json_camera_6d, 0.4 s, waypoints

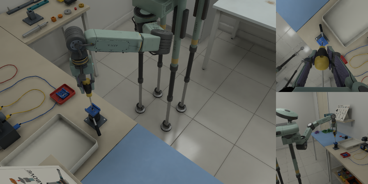R -216 -24 1026, 1 65 76, -98 15 -11, 31. Base. Camera 1025, -1 -65 -76
{"arm": {"position": [-0.216, -0.024, 1.026], "rotation": [0.192, 0.742, -0.642, -0.981, 0.155, -0.114], "gripper": 0.031}, "base": [0.000, 0.000, 0.000]}

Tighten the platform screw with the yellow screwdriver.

{"arm": {"position": [-0.216, -0.020, 1.027], "rotation": [-0.685, 0.562, -0.464, -0.728, -0.518, 0.449], "gripper": 0.022}, "base": [0.000, 0.000, 0.000]}
